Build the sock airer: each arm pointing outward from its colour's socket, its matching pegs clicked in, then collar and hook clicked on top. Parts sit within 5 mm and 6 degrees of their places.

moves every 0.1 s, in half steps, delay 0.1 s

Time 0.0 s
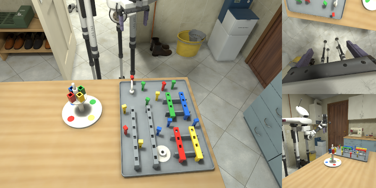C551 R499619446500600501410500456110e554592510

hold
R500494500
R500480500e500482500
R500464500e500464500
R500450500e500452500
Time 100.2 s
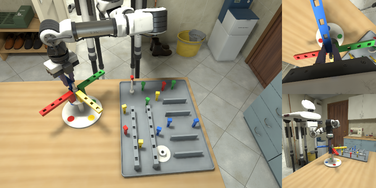C551 R434645377500600500564499576021e519588408

R500502500
R500516500
R500530500
R500534500e505522494
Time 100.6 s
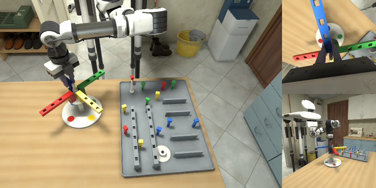C551 R434647377501600500564499576021e519588408

R502530501
R502518501
hold
hold
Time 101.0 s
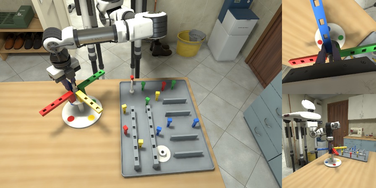C551 R434652377500600500565500576021e519591407

R500502500502500501512
hold
hold
hold
hold
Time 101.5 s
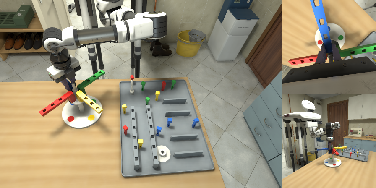C551 R434652377500600501565499576022e520592407

hold
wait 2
R500488500
R500474500
R504450501
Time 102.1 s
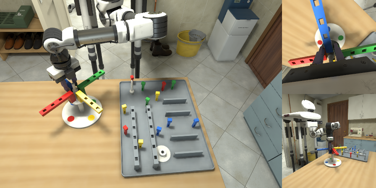C551 R434651377500600501565499576033e520591407

R510430503498500499495
R535426510498502499500
R562436519500504500500
R590460526500506500500
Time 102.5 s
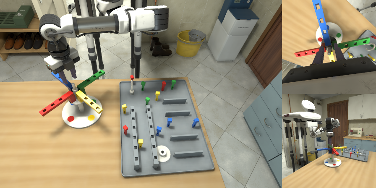C551 R437639378500600500565500576033e521586411

R602484530501508498500e576516568
R606504531501508498500e579534571
R606516531501508498500
R606522531500508500500
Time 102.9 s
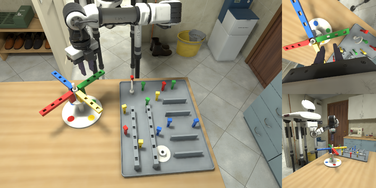C551 R457634384500600500569500573028e536588425

R605526532500508500500
R604526530500508500500
R604526530501508498500e544514605
R603524531501508498500e536508608
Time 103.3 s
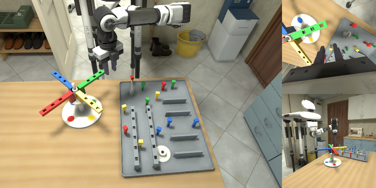C551 R479639390499600500573501569028e550597443

R605524532501508498500e530516606
R603526531500508500500e519508605
R604526530501508498500e514508604
R605524532500508497500
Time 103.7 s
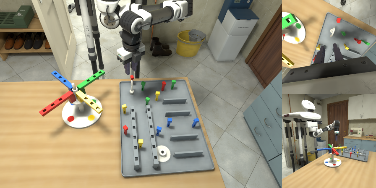C551 R500644396499600500577500564028e557600466

R605526532498508499500
R604530530500508500500
R600536529501508498500e495516573
R594546527501508498500e491500569
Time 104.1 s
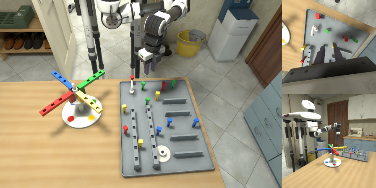C551 R522650403499600500580501560028e558606484

R587556526
R566566520500504500500
R544568512
R522554505
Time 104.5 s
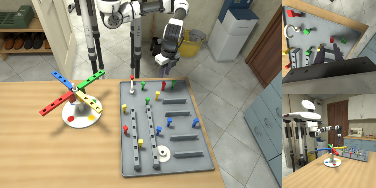C551 R538659408499600500582500557028e557610496

R507536503
R500520500
R498510499
R498504499
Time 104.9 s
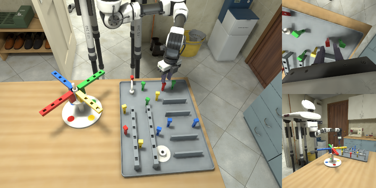C551 R542669409499600500583500556028e557614498

R500502500
hold
hold
R500502500498504499500
R497504500498508499500
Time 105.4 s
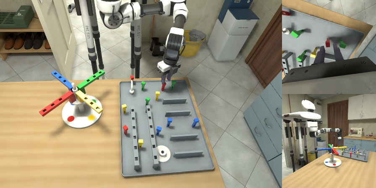C551 R542670409499600500583500556028e557614498

R496508502500512500500
R496510502500516500500
R497512500500518500500
R496514499500514500500
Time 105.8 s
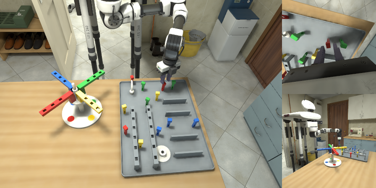C551 R541672409500600500587500549028e557615498

R497518500500508500500
R500520500
hold
R500504500
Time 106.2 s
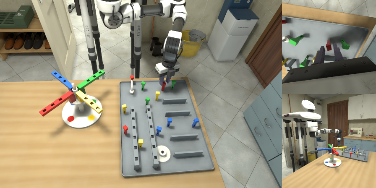C551 R541675409500600500591500542028e557617498

hold
R500500500500500500472
hold
hold
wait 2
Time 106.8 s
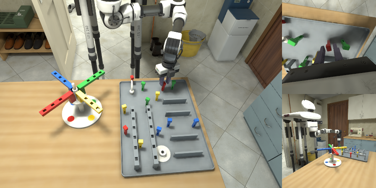C551 R541676409500600500591500542020e557617498

hold
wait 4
R500488500
R497472500
R490446497500502500500
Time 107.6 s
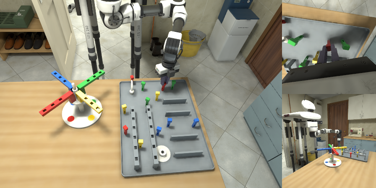C551 R541675409500600500591500542014e557617498

R479426491500506500500
R457416481500514500500
R434420470500520500500
R416432461502526501500e508468429
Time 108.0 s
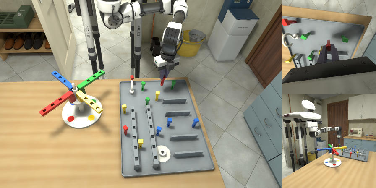C551 R536661407500600499592500538014e557610495

R406444458502530501500
R403456455502532501500
R398464454500532500500
R397468453500532500500
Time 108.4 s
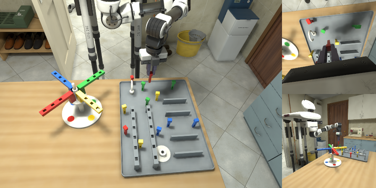C551 R518649399500600500598500519014e558603479

R397470453502532501500
R397470453502532501500
R397470453502532501500
R397470453500532500500
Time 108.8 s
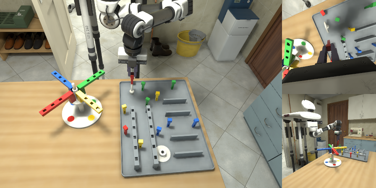C551 R497642389500600501600500496014e554596457

R397470453500532500500
R397470453499532502500
R398470454500532503500e439486403
R398470454502532501500e433488405
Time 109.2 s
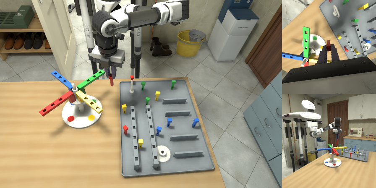C551 R475636379501600502596500473014e544590435

R397470453500532500500e424488409
R397470453500532500500e418486417
R398472454500532500500
R397476453500528500500
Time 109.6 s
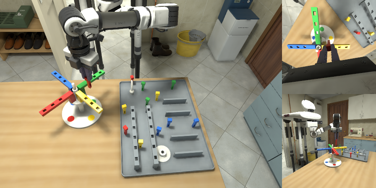C551 R454630370501600503588501452014e528588416

R399484453500524500500
R412504460500518500500
R433524469499510502500
R463534483499504502500
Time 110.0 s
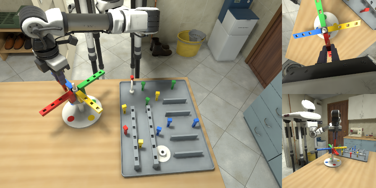C551 R433627361502600503578501437014e509586403

R488530493
R497520500
R500510500
hold
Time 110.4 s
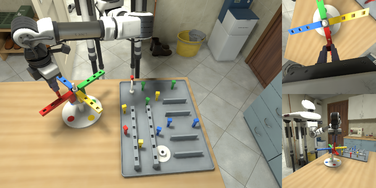C551 R428632359501600503576501435014e506589400

hold
R502500501
hold
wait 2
R500504500498500499500
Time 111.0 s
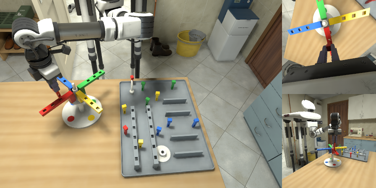C551 R429633359501600503576501436014e506589400

R500508497496500499500
R500514497
R500518500
R500514500
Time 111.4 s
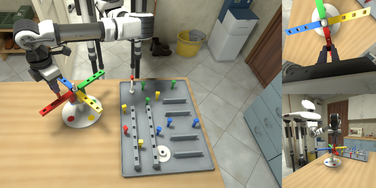C551 R429635358502600501576499436014e506589400

R500506500
hold
hold
R502518501
R502540501
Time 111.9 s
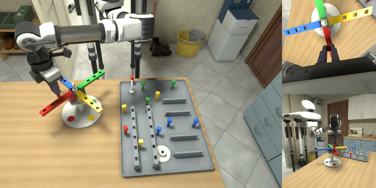C551 R429636358502600501576499436014e507590400

R502552501
R502554501
R502550501
R502544501
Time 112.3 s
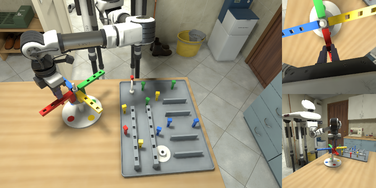C551 R429645359501600500576499435014e508594399

R502526501
R502522501
hold
hold
R503512500
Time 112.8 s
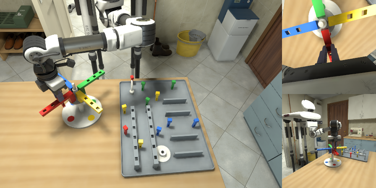C551 R429648359502600500576499435014e508595399

R503504500503500500512
R502502501
R502502501
hold
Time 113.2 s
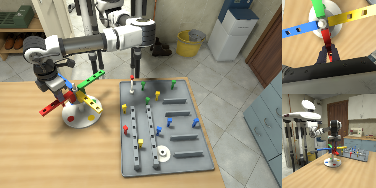C551 R429648359502600501576499435023e508595399

hold
hold
R500488500
R501474498
R512458497500498500500
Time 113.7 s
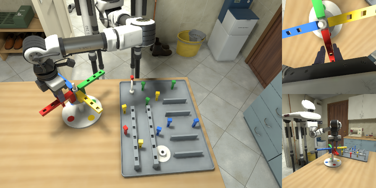C551 R429646359502600501576500435026e508595399

R528452494500492500500
R554460487500482500500
R571476482500470500500
R579490481500464500500
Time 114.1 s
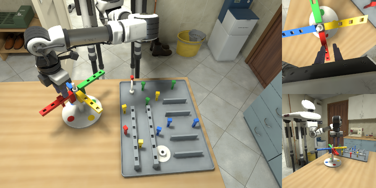C551 R437638357501600501582500442026e511591402

R575496483499462502500
R572498483499462502500
R572500483500460500500
R573500482500460500500
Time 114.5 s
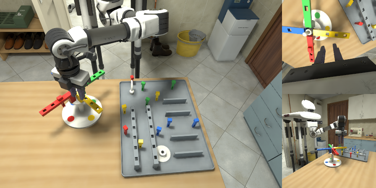C551 R452637353500600501594500467026e520589409

R573502482500462500500
R573502482500462500500
R571506482500460500500e528508522
R571512482498460499500
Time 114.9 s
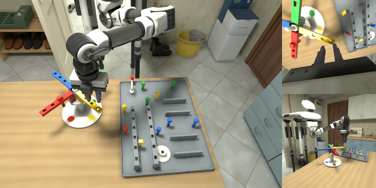C551 R465637350500600501600500491026e527589414

R569518484498462499500
R567526484500462500500
R564534484500462500500
R555544485500462500500
